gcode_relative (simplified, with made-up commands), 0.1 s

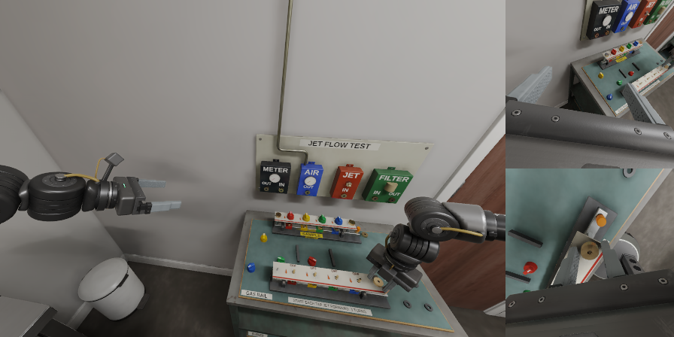R 334 -445 117, 0 1 -100, -90 -44 0, 35. L 535 181 387, 48 -73 -49, -83 -56 1, 110. Base. Camera 138 -12 714, 83 -11 -55, -14 -99 0

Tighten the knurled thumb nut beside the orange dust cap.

T1 G91 G1 X0.1 Y0.0 Z0.0 A0.0 B0.3 C12.2 S34.7
